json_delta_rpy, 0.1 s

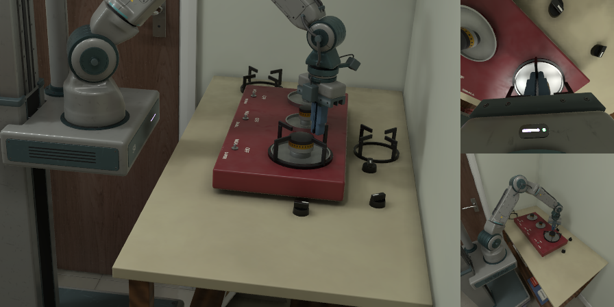R 595 -17 938, 0 -1 -100, 71 -71 1, 4. Base. Camera 597 -1652 1627, -11 90 -42, 99 14 3

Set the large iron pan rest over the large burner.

{"arm": {"grip": 0.18}}
